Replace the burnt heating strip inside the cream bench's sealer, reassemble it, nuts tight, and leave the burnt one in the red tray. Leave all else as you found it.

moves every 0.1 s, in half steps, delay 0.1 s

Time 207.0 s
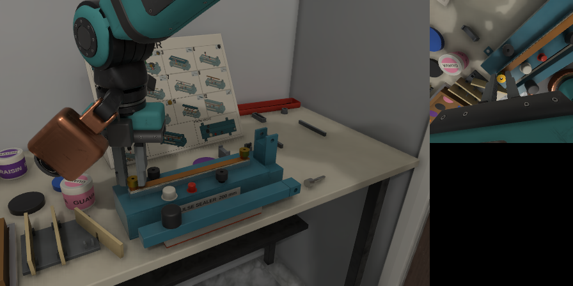C527 R472574368500600500600500491018

R501498498500644500500
R501498498500644500500
R501498498499644502500
R501498498499644502500
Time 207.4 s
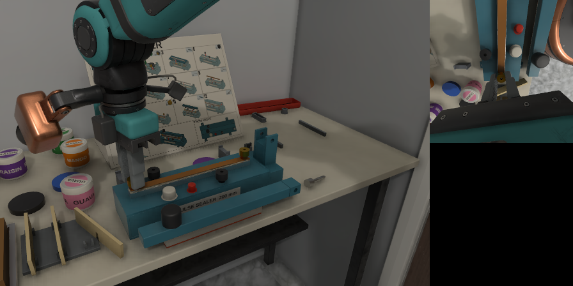C527 R472574368500600500560500420018

R501498498500644500500
R501498498500642500500
R499498497500642500500
R499498497502644501500
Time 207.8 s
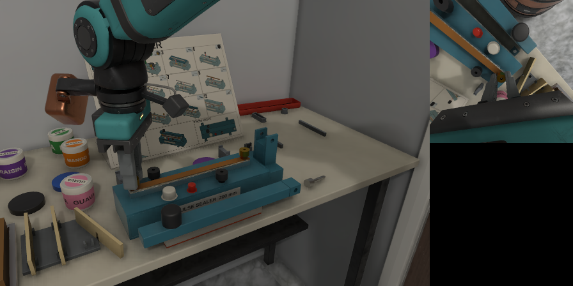C527 R472574368500600500481500402018

R501498498502644501500
R501498498502644501500
R501498498500642500500
R501498498500642500500
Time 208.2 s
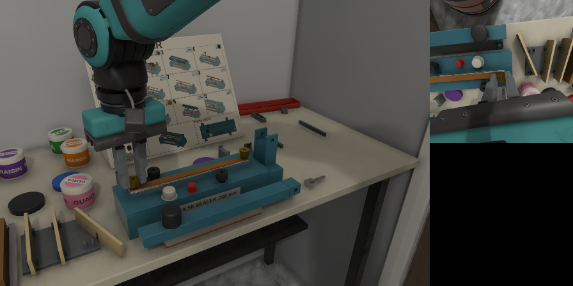C527 R472575368500600500414500449017

R501498498500644500500
R501498498500644500500
R501498498499640502500
R501498498499620502500
